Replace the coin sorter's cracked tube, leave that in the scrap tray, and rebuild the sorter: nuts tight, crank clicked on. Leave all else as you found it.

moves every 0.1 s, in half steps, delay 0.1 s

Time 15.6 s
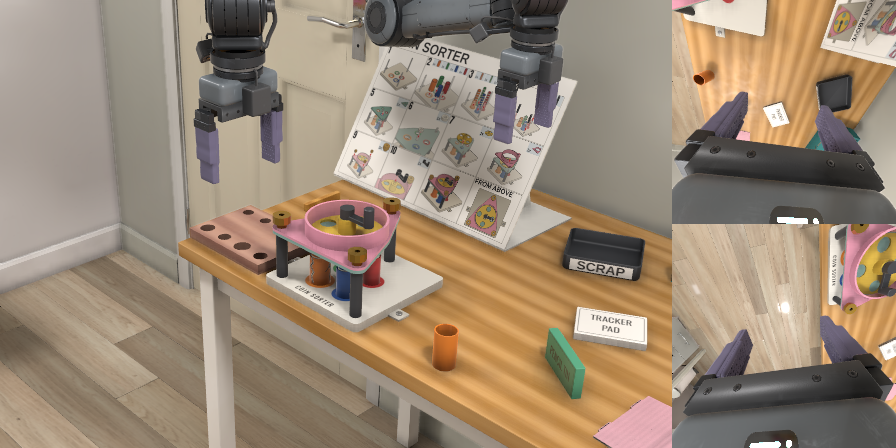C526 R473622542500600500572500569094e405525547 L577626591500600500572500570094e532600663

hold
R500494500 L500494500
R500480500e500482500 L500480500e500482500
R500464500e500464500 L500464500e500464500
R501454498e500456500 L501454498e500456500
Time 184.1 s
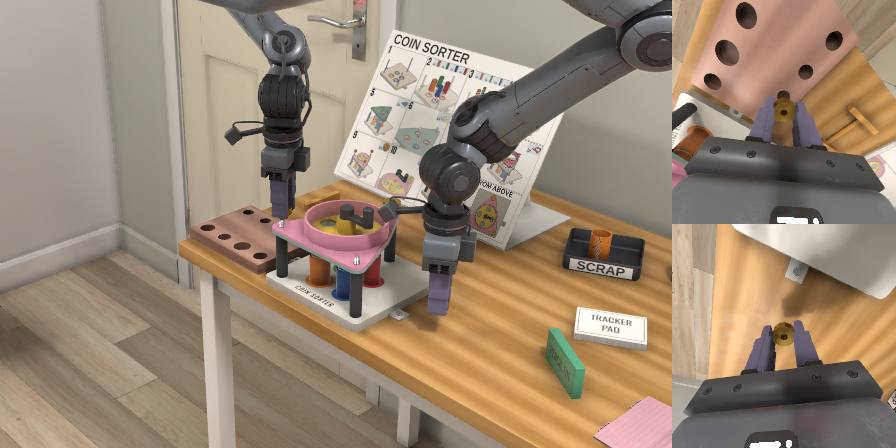C526 R545678556500600501521500598028e600563527 L483676632501600500528500596028e436566678

R490408503498478501500 L499412482500494500500e502472514
R483416505499474498500 L501420460501494502500e524484510
R468442505499470498500 L502448433501492502500
R453470509500466500500 L502474412500492500500
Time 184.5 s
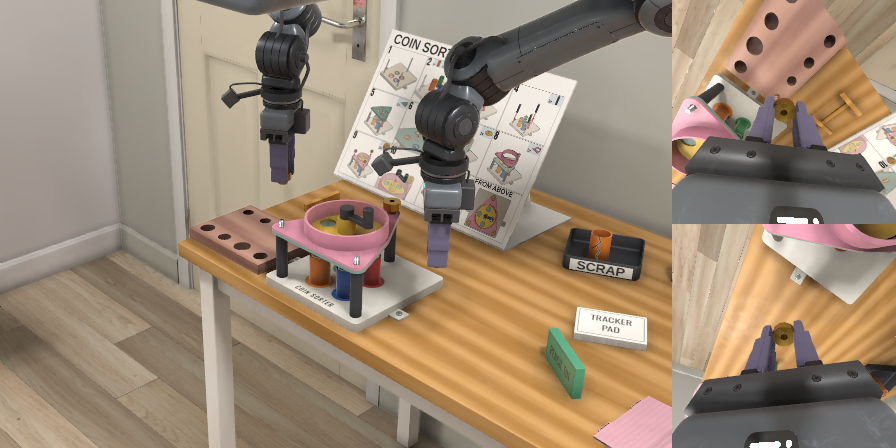C526 R540660557500600500501500600028e603555532 L483659624500600501522499597028e441563679

R443488510498466501500 L501490402498494501500e582544466
R439494511498466501500 L503496401498492501500e608530461
R439496513500464500500 L502498406500492500500e631512455
R439498513500464500500 L503498414500492500500e628502447
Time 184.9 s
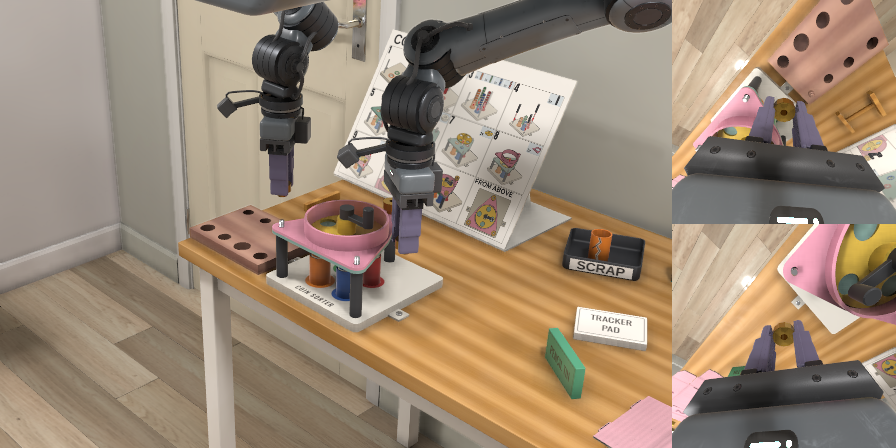C526 R527658559500600500474500597028e596560548 L484658602501600500517500599028e464570671

R439498511500464500500 L501506437501488502500e584510453
R441498512500466500500 L499514461501484502500e536520467
R453506509500468500500 L498516480498486501500e506516484
R471514506500470500500 L499512496500488500500e493510498
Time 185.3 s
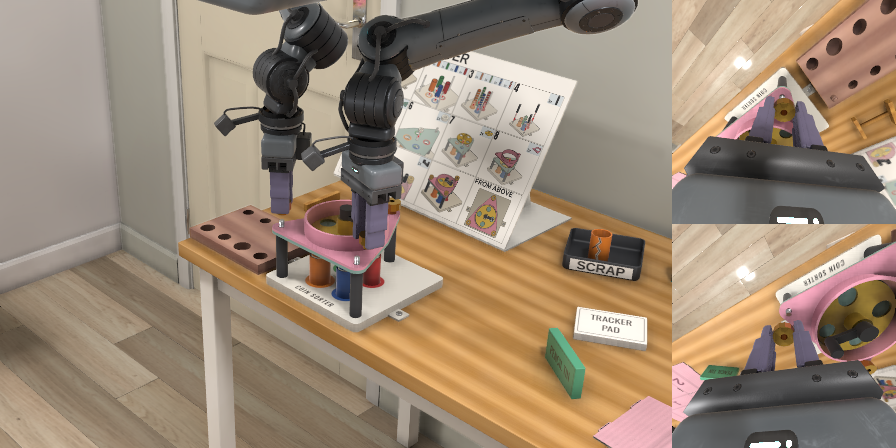C526 R514659562500600500447500585028e585565561 L484661592500600500506500600028e475573663

R488516503500478500500 L501506502e492506500
R496514499500486500500 Le496502501
R499508498
R500502500501498502500 L500500500
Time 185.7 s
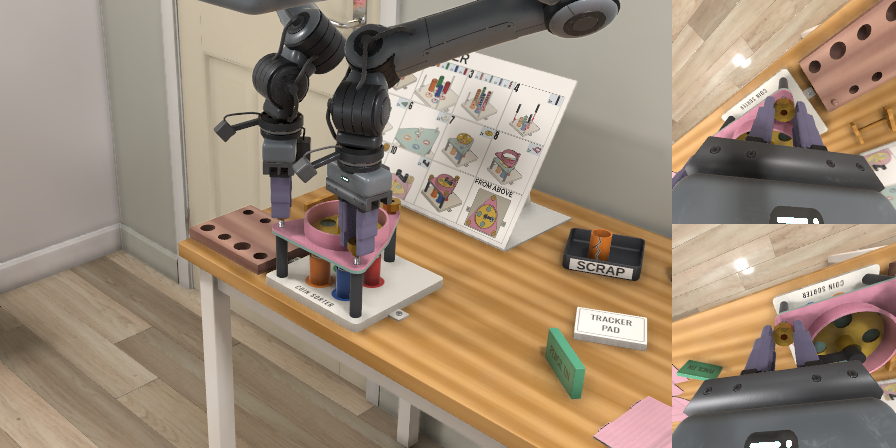C526 R513662562500600500440500580028e583566563 L484661592500600500504500600028e474573663

hold
hold
R500504500 L500502500
R500508500 L500506500
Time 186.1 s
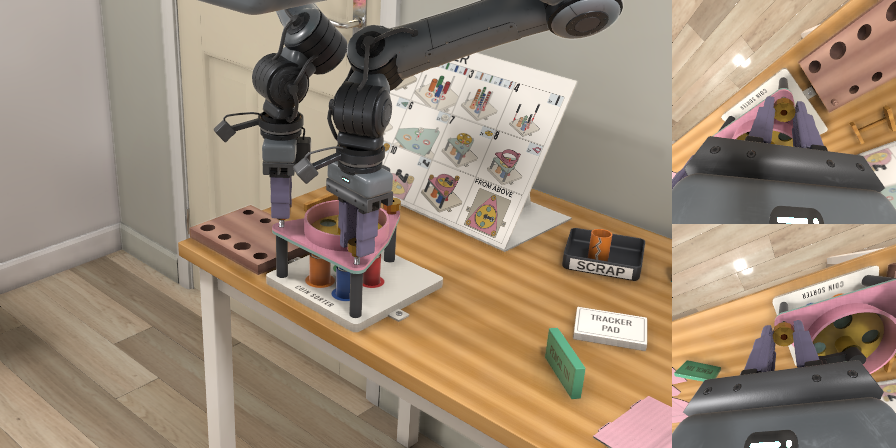C526 R513662562500600500439500580028e584566562 L484662592500600501504500600028e474574663

R500508500 L500510500
R500508500 L500510500
R500508500 L500508500
R500508500500508500500 L500506500500508500500
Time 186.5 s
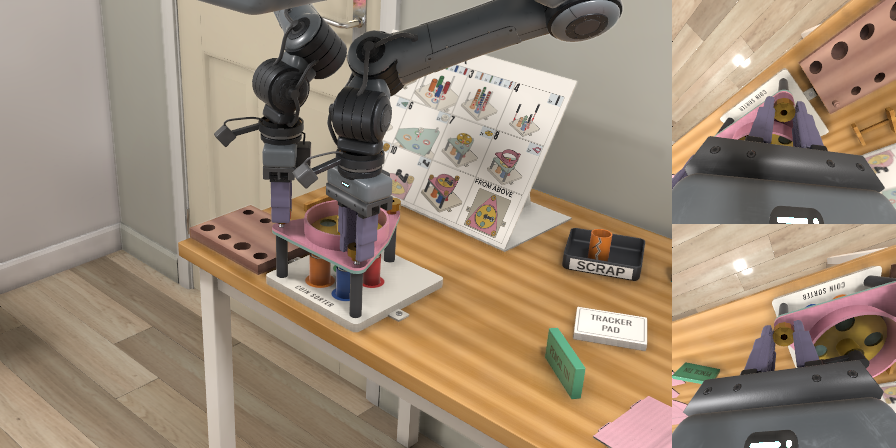C526 R513664562500600500440500580028e583567562 L484664592500600501504499600028e473575663

R501504502500546500500 L500504500500546500500e513490503
R501504502500586500500 L501502502500586500500
R501502502500604500500 L501502502500604500500e539472497
R500502500500610500500 L500502500500608500500
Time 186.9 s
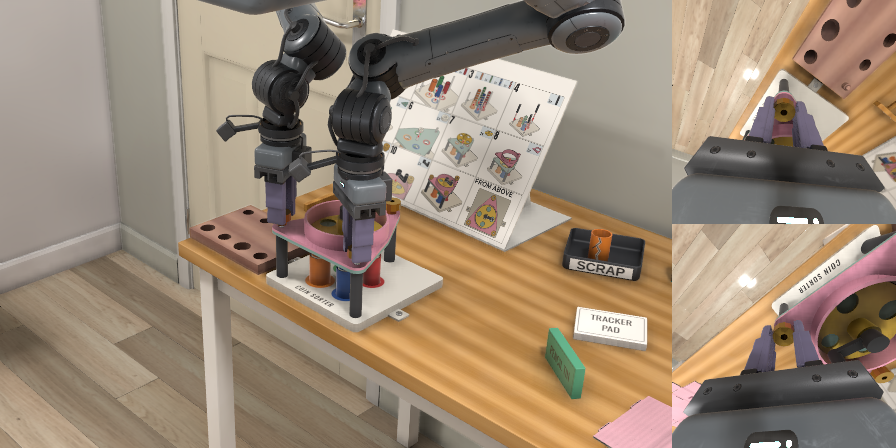C526 R513664562500600500489500599028e584571556 L484664592500600500555500583028e478571663

R500502500500610500500 L500502500500610500500e524482497
R500502500500608500500 L500502500500610500500e510490499
R500502500500610500500 L501500502500608500500e499498502
R500502500500610500500e499508488 L501500502500608500500e499500502
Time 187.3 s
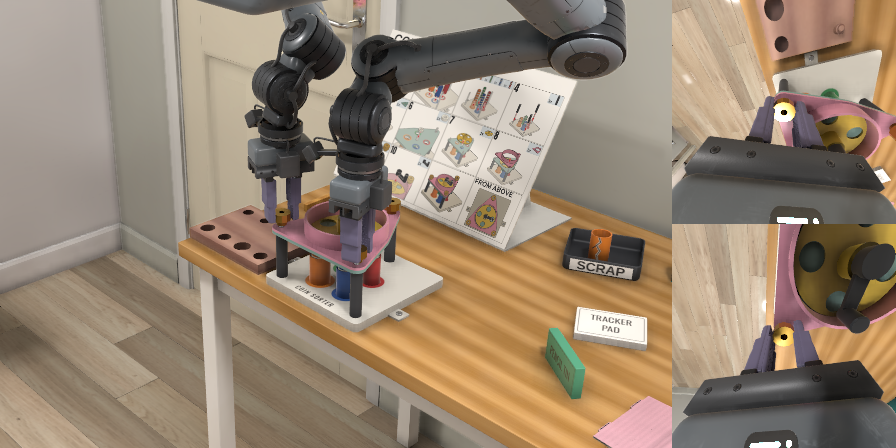C526 R513664562500600500566500575028e584577548 L484664592500600500599500515028e482568663

R500502500500608500500e499500498 L500500500500608500500e498500501
R500502500500608500500e500500500 L500500500500608500500e504496499
R500502500500608500500e499504496 L500500500500608500500e502496501
R500502500500608500500e500502500 L500500500500608500500e498500501
